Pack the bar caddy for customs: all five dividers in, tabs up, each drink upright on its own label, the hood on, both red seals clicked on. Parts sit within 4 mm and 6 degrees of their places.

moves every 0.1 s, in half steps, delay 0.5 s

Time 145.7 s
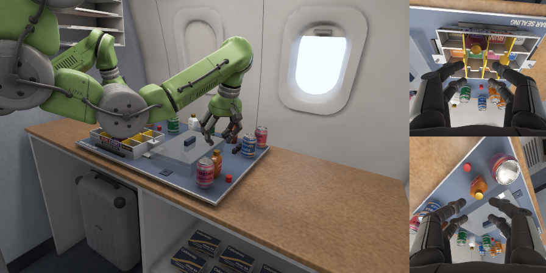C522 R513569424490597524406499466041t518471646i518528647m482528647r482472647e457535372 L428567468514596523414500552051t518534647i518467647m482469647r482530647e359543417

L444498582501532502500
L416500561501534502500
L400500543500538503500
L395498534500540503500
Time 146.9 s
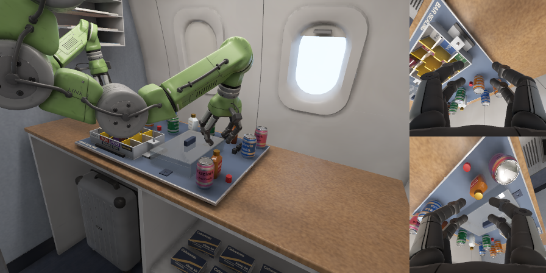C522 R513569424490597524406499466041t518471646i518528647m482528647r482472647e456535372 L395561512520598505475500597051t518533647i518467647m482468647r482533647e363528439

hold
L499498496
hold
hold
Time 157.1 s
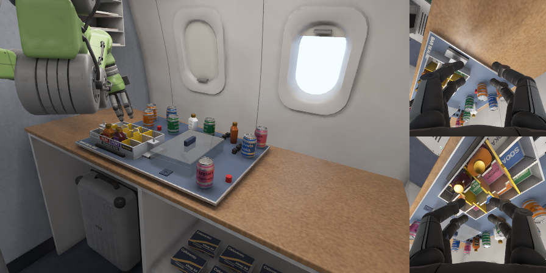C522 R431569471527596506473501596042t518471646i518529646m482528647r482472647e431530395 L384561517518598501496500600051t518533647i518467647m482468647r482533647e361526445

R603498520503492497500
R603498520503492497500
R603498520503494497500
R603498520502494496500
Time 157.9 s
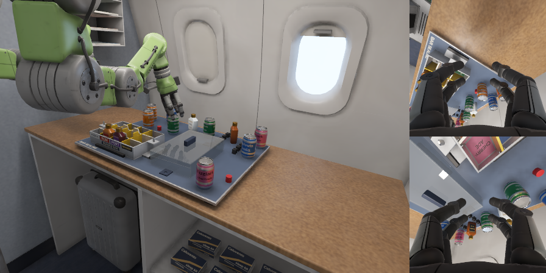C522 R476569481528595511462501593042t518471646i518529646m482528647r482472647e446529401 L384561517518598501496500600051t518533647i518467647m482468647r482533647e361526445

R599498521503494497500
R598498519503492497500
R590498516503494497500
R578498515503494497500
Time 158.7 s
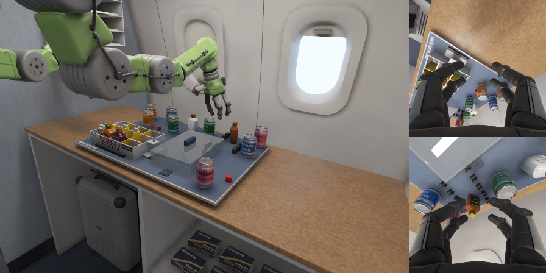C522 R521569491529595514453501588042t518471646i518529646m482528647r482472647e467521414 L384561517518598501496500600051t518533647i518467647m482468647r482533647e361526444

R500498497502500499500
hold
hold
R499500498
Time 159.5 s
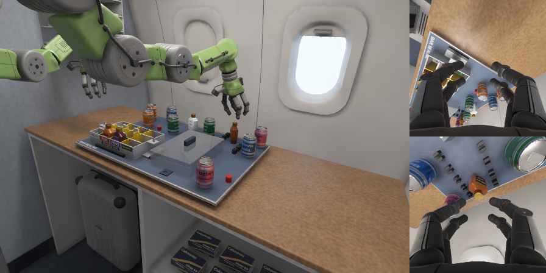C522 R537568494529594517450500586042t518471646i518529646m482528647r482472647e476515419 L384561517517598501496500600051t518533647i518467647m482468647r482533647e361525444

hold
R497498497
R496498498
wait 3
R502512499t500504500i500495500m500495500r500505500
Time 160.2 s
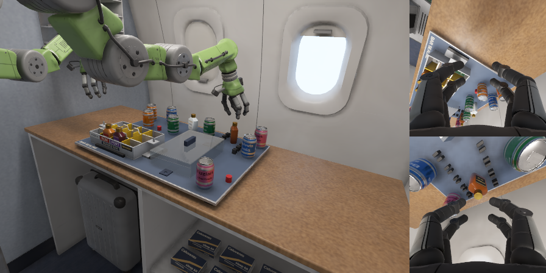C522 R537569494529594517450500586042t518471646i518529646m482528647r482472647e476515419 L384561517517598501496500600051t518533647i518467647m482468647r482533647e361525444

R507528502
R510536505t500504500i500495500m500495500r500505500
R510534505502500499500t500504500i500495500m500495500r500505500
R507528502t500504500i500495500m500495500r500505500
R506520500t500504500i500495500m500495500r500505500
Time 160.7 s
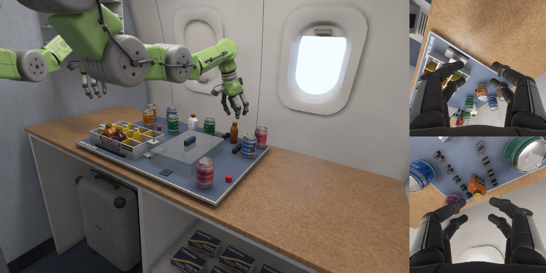C522 R536569494529594517450500586042t518471646i518529646m482528647r482472647e476515419 L384561517517598501496500600051t518533647i518467647m482468647r482533647e361525444

Rt500504500i500495500m500495500r500505500
R500502497t500504500i500495500m500495500r500505500
Rt500504500i500495500m500495500r500505500
R497498497t500504500i500495500m500494500r500505500
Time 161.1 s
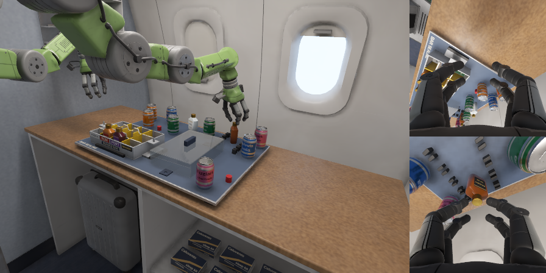C522 R538577496529594517450500586030t518477646i518523646m482522647r482478647e477516420 L384561517517598501496500600051t518533647i518467647m482468647r482533647e361525444

Rt500499500i500501500m500494500r500505500
Ri500501500m500494500r500505500
Rm500494500r500505500
Rm500494500r500505500
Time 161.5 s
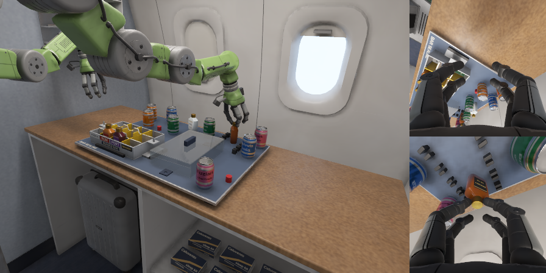C522 R539579496530594517450500586019t518482646i518517647m482516647r482484647e478516421 L384561517517598501496500600051t518533647i518467647m482468647r482533647e361525444

Rr500505500
Rt500503499i500494498m500495498r500504498
Rt500510497i500485495m500487493r500513494
Rt500516494i500477490m500479488r500520488
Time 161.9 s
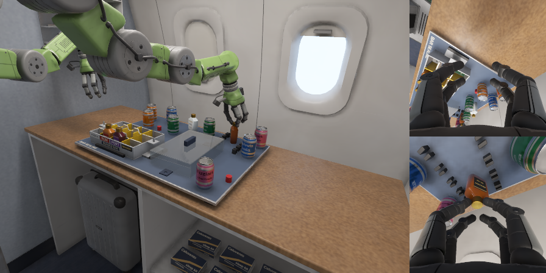C522 R539579496530594517450500586020t518481647i518517647m482510647r482489647e478516421 L384561517517598501496500600051t518533647i518467647m482468647r482533647e361525444

Rt500514495i500480492m500481490r500519490
Rm500481490
Rt500514494i500480491r500519490
R499494496m500480489
R497476497e501484502 Le501502504
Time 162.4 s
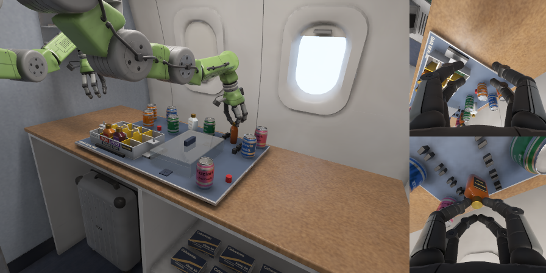C522 R539579496530594517450500586017t518482646i518515646m482505647r482493646e478516421 L384561517517598501496500600051t518533647i518467647m482468647r482533647e361525444

R493454495t500515494i500479490r500520489
R478436490500494500500i500478490m500479488
R462428480500488500500r500521489
R440432472500484500500
R422444464500478500500
R411462460498474501500
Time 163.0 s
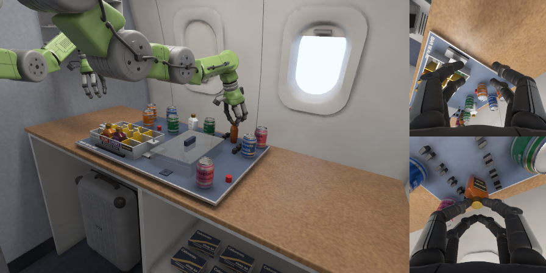C522 R539577496530594517450500586015t518484646i518514646m482505646r482494646e478515421 L384561517517598501496500600051t518533647i518467647m482468647r482533647e361526444

R405476460498474501500
R404490458498474501500
R403496457498472501500
R403500457498472501500
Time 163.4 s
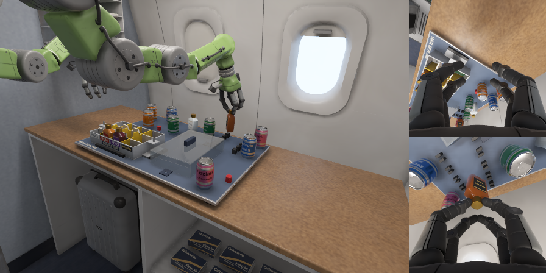C522 R531563493529594520443500582015t518484646i518514646m482505646r482494646e473517416 L384561517517598501496500600051t518533647i518467647m482468647r482533647e361526444

R403500457498472501500
R403500457498470501500
R403500459498470501500
R401502458498472501500
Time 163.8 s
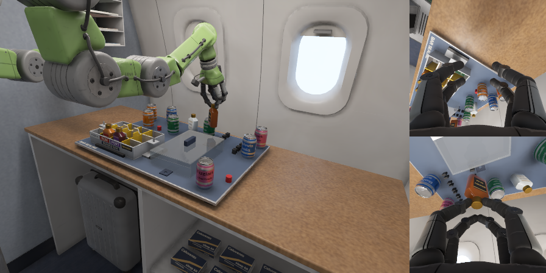C522 R511557485524594525429500570015t518484646i518514646m482505646r482494646e461524404 L384561517517598501496500600051t518533647i518467647m482468647r482533647e361526445

R403500457498472501500
R404500458498472501500
R403500457498472501500e474516454
R403502457498472501500
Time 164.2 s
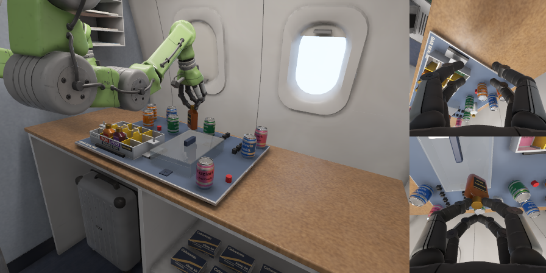C522 R490557476519594530415500553015t518484646i518514646m482505646r482494646e451529392 L384561517517598501496500600051t518533647i518467647m482468647r482533647e361526445

R404502458498472501500
R412500462498474501500
R421500465498476501500
R434500469498480501500
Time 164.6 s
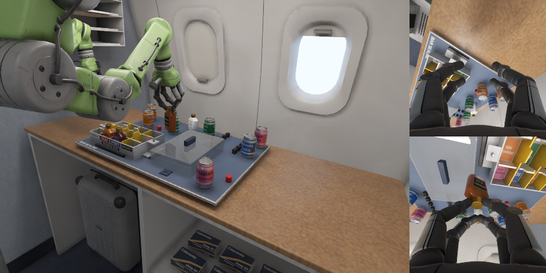C522 R469557467512594533406500535015t518484646i518514646m482505646r482494646e443532380 L384561517517598501496500600051t518533647i518467647m482468647r482533647e361526445

R448502476498484501500
R471508485
R490512495
R499510498
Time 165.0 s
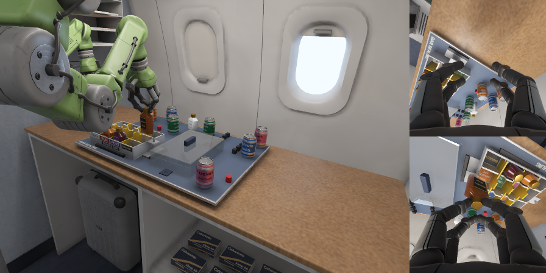C522 R449557459506594534401501515015t518484646i518514646m482505646r482494646e439535370 L384561517517598501496500600051t518533647i518467647m482468647r482533647e361526445

R500506497501498502500
hold
R500498497500500500500
R500498497
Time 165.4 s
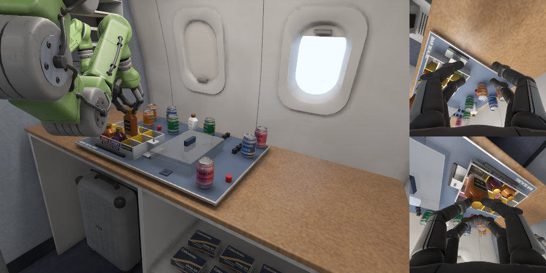C522 R438558454502594534400501504015t518484646i518514646m482505646r482494646e438535365 L384561517517598501496500600051t518533647i518467647m482468647r482533647e361526445

hold
hold
hold
hold
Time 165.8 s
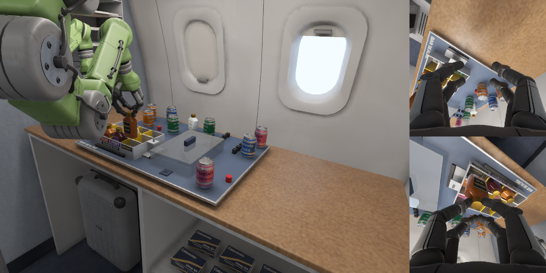C522 R438560454501594534400500503015t518484646i518514646m482505646r482494646e438536364 L384561517517598501496500600051t518533647i518467647m482468647r482533647e361526445

hold
hold
R502500499
hold
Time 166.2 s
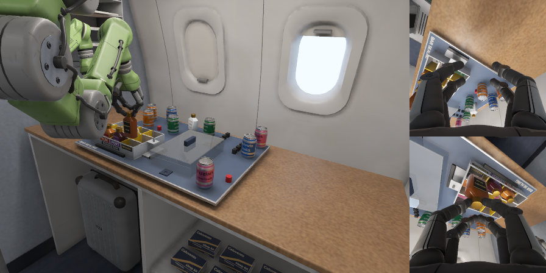C522 R438560454501594534400500504015t518484646i518514646m482505646r482494646e438536365 L384561517517598501496500600051t518533647i518467647m482468647r482533647e361526445

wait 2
R499498496502502499500
R499502496
R499508496502502499500
R500516497
R500524497
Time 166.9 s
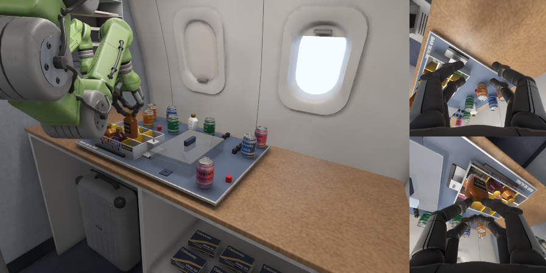C522 R438560455501594534400500504015t518484646i518514646m482505646r482494646e438536365 L384561517517598501496500600051t518533647i518467647m482468647r482533647e361526445

R500530497
R500534497
R500538497
R500538497
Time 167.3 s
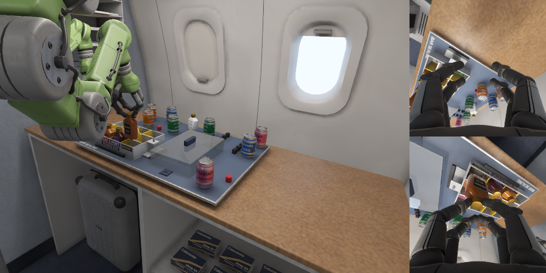C522 R438561454502594535400501505015t518484646i518514646m482505646r482494646e438537364 L384561517517598501496500600051t518533647i518467647m482468647r482533647e361526445

R499536498
R500532497
R500524497e499504490
R502514499e500500494
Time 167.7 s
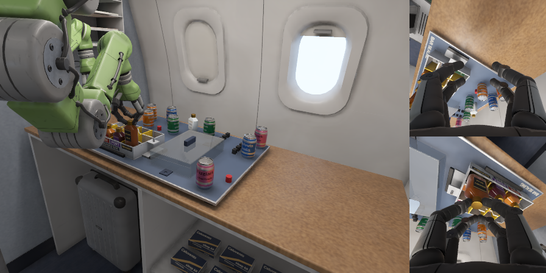C522 R438568454502594535400501505015t518484646i518514646m482505646r482494646e438540362 L384561517517598501496500600051t518533647i518467647m482468647r482533647e361526445

R499506498e500500497
hold
R500500497
hold
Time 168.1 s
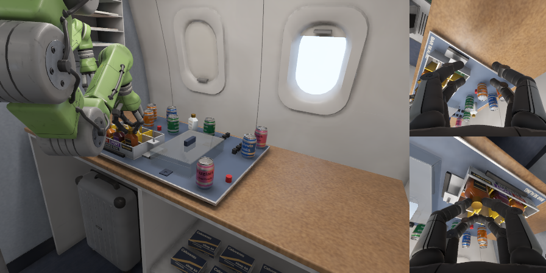C522 R438576454502594535400501505015t518484646i518514646m482505646r482494646e438543360 L384561517517598501496500600051t518533647i518467647m482468647r482533647e361526445

hold
R500500497t500512495i500483493m500484491r500516492 L471498491500492500500
Rt500504499i500494498m500494498r500506498 L437498485500482500500
Rt500499500i500501500m500501500r500499500 L414500479500474500500
Rt500499500i500501500m500501500r500499500 L401500476500470500500
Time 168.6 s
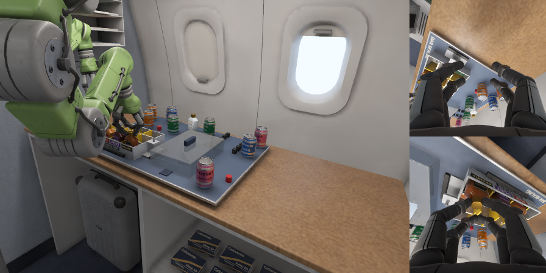C522 R438578454502594535400501505015t518484646i518514646m482505646r482494646e439543359 L384561517518598501496500600051t518533647i518467647m482468647r482533647e361526445

R499502498t500498500i500502500m500502500r500498500 L396498476500470500500
R500500500t500498500i500502500r500498500 L396500476498470501500
R503484500t500494500i500505500m500507500r500493500 L405502478498472501500
R507468505500502500500t500489500i500510500m500518500r500483500 L419504482498476501500
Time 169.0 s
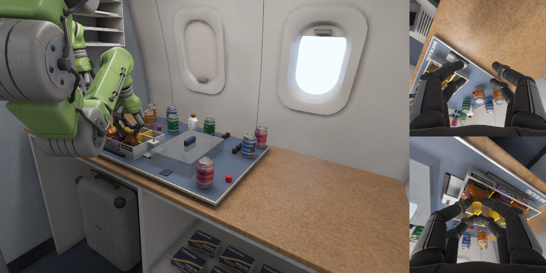C522 R438578454502594535400501505016t518483646i518515646m482505646r482494646e439543359 L375561515518598502487500599051t518533647i518467647m482468647r482533647e359526442

R520458520500508500500t500489500i500511500m500520500r500482500 L444514487500482503500
R537458540500512500500t500494500i500508500r500486500 L468524490500490503500
R552468561500518500500t501500500 L488516495
R565482576500524500500t500502500
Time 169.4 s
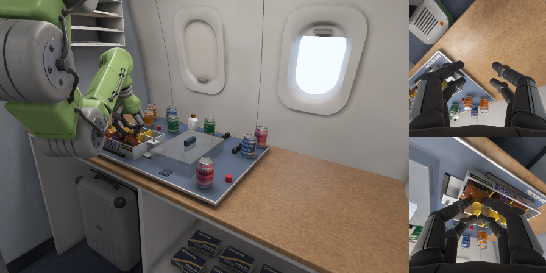C522 R438578454502594535400501505021t518480647i518517647m482508647r482491646e438543359 L353561510517598506465500594051t518533647i518467647m482468647r482533647e353527436

R573494583500526500500 L502500499500500500500
R574498581500526500500
R573498583502526499500
R573498583502524499500
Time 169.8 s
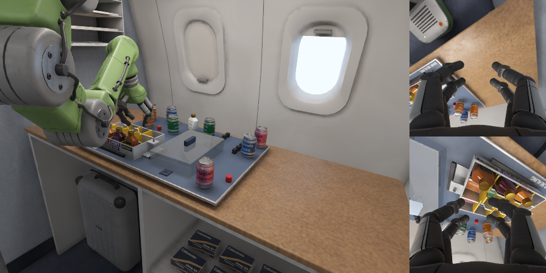C522 R444569461505594535401500512042t518469647i518528647m482527647r482474646e439541366 L342565508516598508455500589051t518533647i518467647m482468647r482533647e351529433

R571498581503524500500
R573496583503526500500
R571498581502526499500
R570498579502524499500
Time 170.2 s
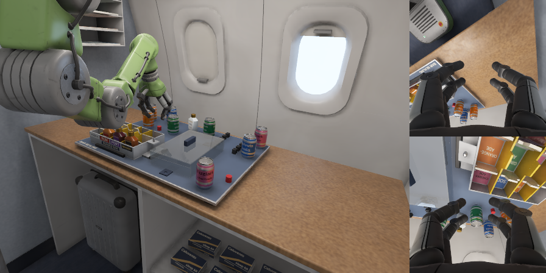C522 R459568479510594532405500530041t518471647i518528647m482528647r482472646e442538385 L342565508516598508455500589051t518533647i518467647m482468647r482533647e351530433

R564498572502522499500
R556498563504520499500
R543498547504516499500
R530498532502510499500
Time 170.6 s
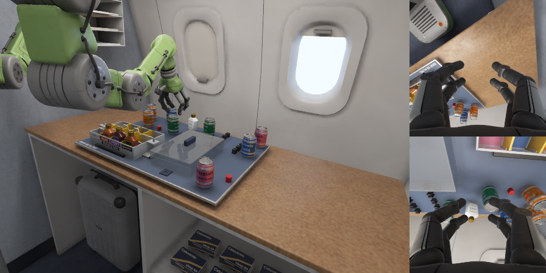C522 R475568497516594529412500548041t518471647i518528647m482528647r482472646e448532404 L342565508516598508455500589051t518533647i518467647m482468647r482533647e351530433

R514498517502506499500
R507498505
R503498500
hold
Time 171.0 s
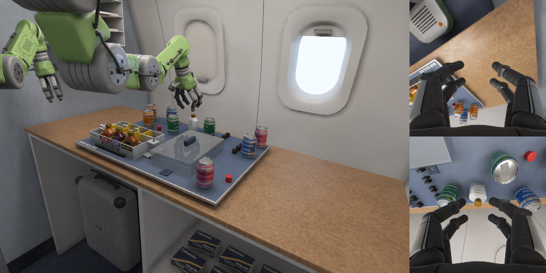C522 R488568512521594526421500561041t518471647i518528647m482528647r482472646e455523421 L342565508516598508455500589051t518533647i518467647m482468647r482533647e351530433

R500500497
hold
hold
hold
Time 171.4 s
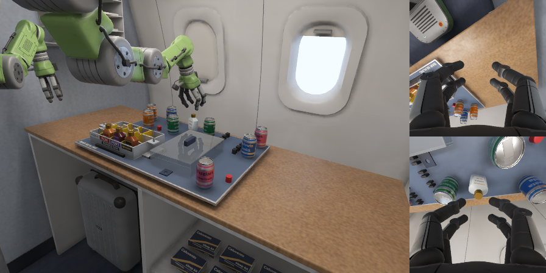C522 R491568516522594526423501564041t518471647i518528647m482528647r482472646e457518426 L342565508516598508455500589051t518533647i518467647m482468647r482533647e351530433

hold
hold
L502498496
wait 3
R503514500t500505500i500495500m500495500r500505500
R504530505501500502500
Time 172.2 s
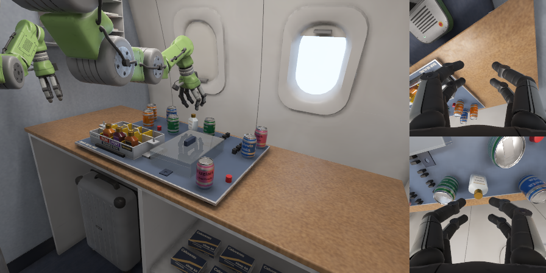C522 R491568516522594526423500564041t518471647i518528647m482528647r482472646e457519426 L342565508516598508455500589051t518533647i518467647m482468647r482533647e351530433

R506538508t500505500i500495500m500495500
R508536509t500505500i500495500m500495500r500505500
R507530505t500505500i500495500m500495500r500504500
R504520502t500505500i500495500m500495500r500504500
R502510499t500505500i500495500m500495500r500504500
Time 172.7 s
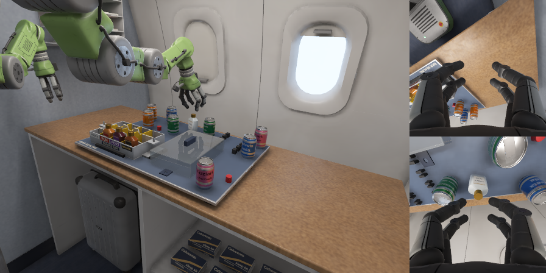C522 R492571517522594526423500564037t518474647i518526647m482526647r482474646e457519426 L342565508516598508455500589051t518533647i518467647m482468647r482533647e351530433

Rt500505500i500495500m500495500r500504500
R502498496t500505500i500495500m500495500r500504500
Rt501500500i500499500m500495500r500505500
R500498497m500495500
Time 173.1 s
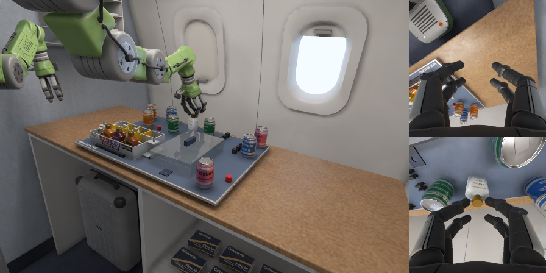C522 R493578519522594526423500564025t518480647i518521647m482520647r482479646e458519428 L342565508516598508455500589051t518533647i518467647m482468647r482533647e351530433

Rt500499499m500495500r500505500
Rm500495500r500505500
Rm500495500r500505500
Rm500495500r500505500
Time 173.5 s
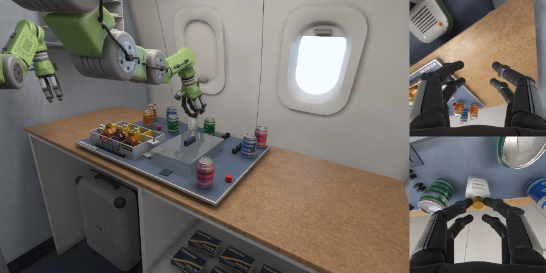C522 R493579519522594527423500564018t518484647i518518647m482515647r482484646e458519428 L342565508516598508455500589051t518533647i518467647m482468647r482533647e351530433

Rm500495500r500505500
Rm500497500r500505500
Rt500505498i500491496m500492496r500507496
Rt500511496i500482493m500484491r500515492
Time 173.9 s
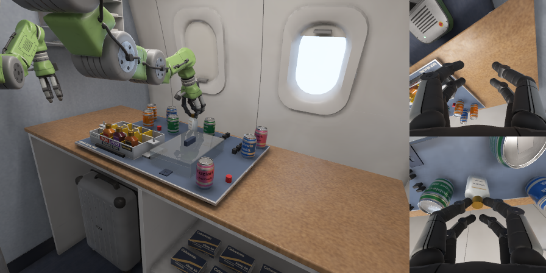C522 R493579519522594527423500564019t518482647i518517647m482509647r482489647e458519428 L342565508516598508455500589051t518533647i518467647m482468647r482533647e351530433

Rt500516493i500476489m500477486r500521487
Ri500478490
R500494497m500479488
R500476497t500516494
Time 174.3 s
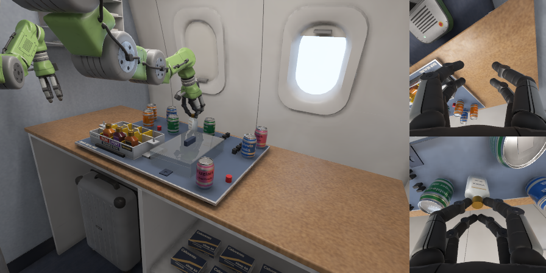C522 R493579519522594527423500564019t518482646i518517647m482506647r482493647e458519428 L342565508516598508455500589051t518533647i518467647m482468647r482533647e351530433

R500452497
R502428496
R498412494
R478412487
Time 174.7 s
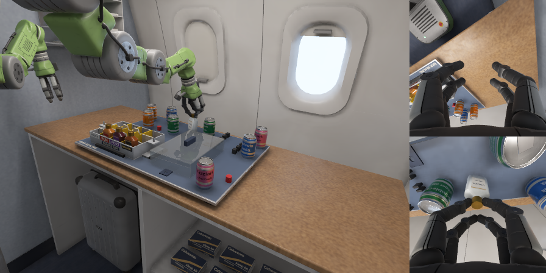C522 R493579519522594527423500564015t518484646i518514646m482504646r482494645e458519428 L342565508516598508455500589051t518533647i518467647m482468647r482533647e351530433

R454424476498496501500
R428454464498492501500
R408480457500490500500
R401496455499488498500
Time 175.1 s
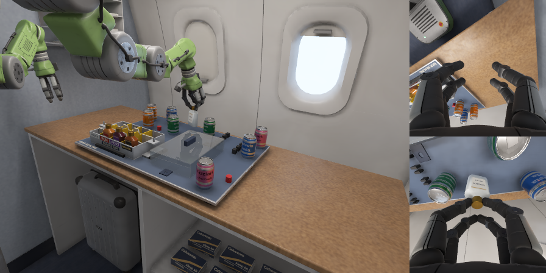C522 R493567519522594527423499564015t518484646i518515646m482504646r482494645e458517428 L342565508516598508455500589051t518533647i518467647m482468647r482533647e351530433

R401500455497488500500
R400502454498488501500
R401502455498490501500
R401502455498490501500
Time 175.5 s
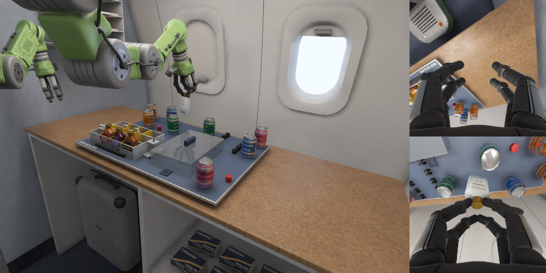C522 R482554514520594528421499561015t518484646i518515646m482504646r482494645e454516425 L342565508516598508455500589051t518533647i518467647m482468647r482533647e351530433

R400500454498488501500
R400500454498488501500
R400500454498488501500
R400500454498488501500
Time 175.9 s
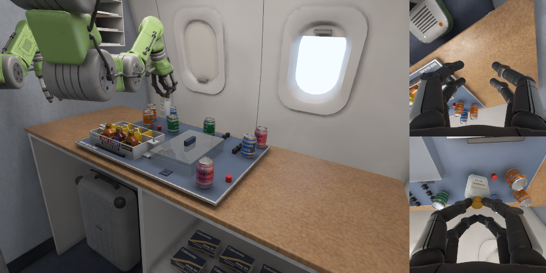C522 R460554505518594530416499554015t518484646i518515646m482504646r482494645e444523416 L342565508516598508455500589051t518533647i518467647m482468647r482533647e351530433

R400500454498490501500
R403500454500490500500
R407500456500488500500
R411500457498490501500
